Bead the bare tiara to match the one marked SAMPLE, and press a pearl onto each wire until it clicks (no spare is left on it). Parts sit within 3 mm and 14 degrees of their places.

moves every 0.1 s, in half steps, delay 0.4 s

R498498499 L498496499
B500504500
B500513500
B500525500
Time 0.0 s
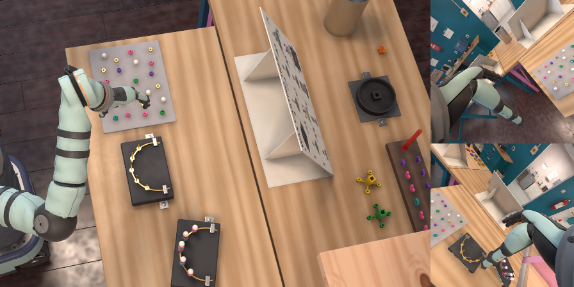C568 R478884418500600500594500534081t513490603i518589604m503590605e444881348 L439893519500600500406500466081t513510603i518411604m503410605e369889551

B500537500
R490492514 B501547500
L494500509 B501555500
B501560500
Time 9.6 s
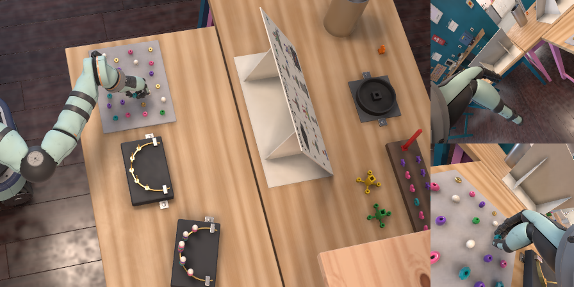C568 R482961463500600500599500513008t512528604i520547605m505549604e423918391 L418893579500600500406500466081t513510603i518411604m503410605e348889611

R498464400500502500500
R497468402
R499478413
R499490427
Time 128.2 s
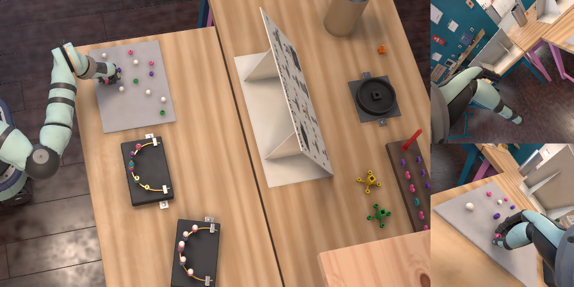C568 R461969478500600500598500522007t513530605i520551605m505549605e427926398 L418893579500600500406500466081t513510603i518411604m503410605e348889611

R514438448
R520440427t499510497i499494498
R523446413
R527452408
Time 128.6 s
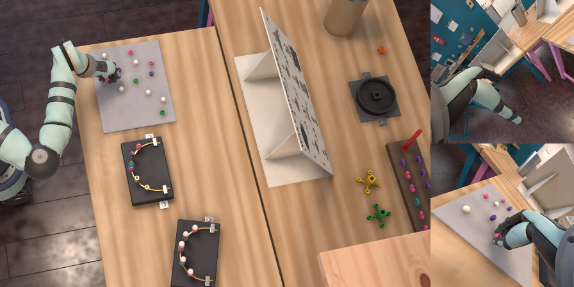C568 R462962476500600500598500522007t514531605i520551606m505549605e426922396 L418893579500600500406500466081t513510603i518411604m503410605e348889611

R527458408
R525462405
R526464403
R528466404
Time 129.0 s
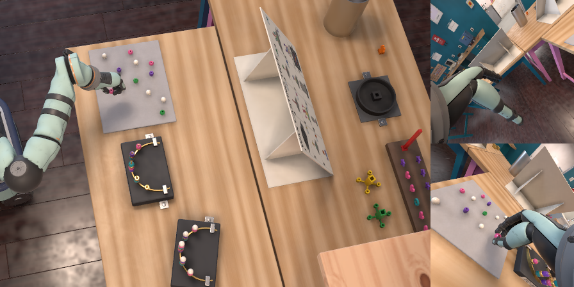C568 R467951457500600501598500522007t514531605i520551605m505549605e416911383 L418893579500600500406500466081t513510603i518411604m503410605e348889611

R528470402
R526476401498500499500
R525480405
R523486415
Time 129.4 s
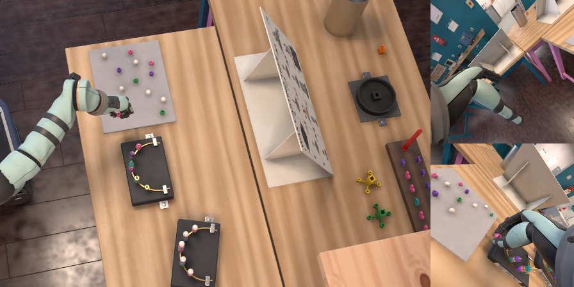C568 R474943436500600501598500522007t514531605i520551605m505549605e403901374 L418893579500600500406500466081t513510603i518411604m503410605e348889611

R519494430
R512504454
R505510474
R499506489
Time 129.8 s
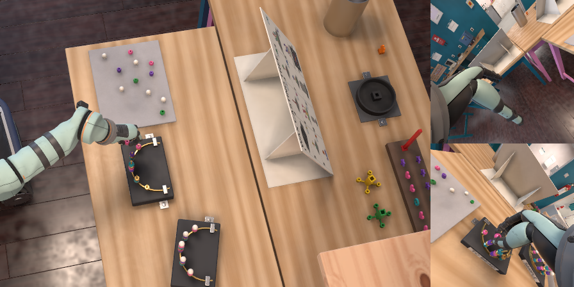C568 R480939415500600500598500522007t514531605i520551605m505549605e394894371 L418893579500600500406500466081t513510603i518411604m503410605e348889611

Rt498510496
hold
hold
hold
